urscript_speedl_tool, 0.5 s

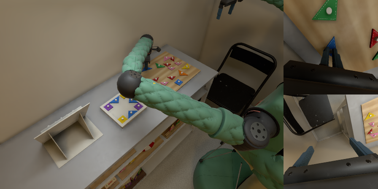R 550 606 1246, 0 100 0, -81 0 -58, 110. L 27 886 1043, 0 100 0, 1 0 -100, 11. Camera 912, 0 75 66, 100 1 0

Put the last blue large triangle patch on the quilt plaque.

speedl(in_tool([0.001, -0.001, 0.000, 0.00, 0.00, 0.00]), a=5) # right
rq_move(0) # right
speedl(in_tool([-0.012, 0.029, -0.081, 0.00, 0.00, 0.09]), a=5) # left
rq_move(236) # left
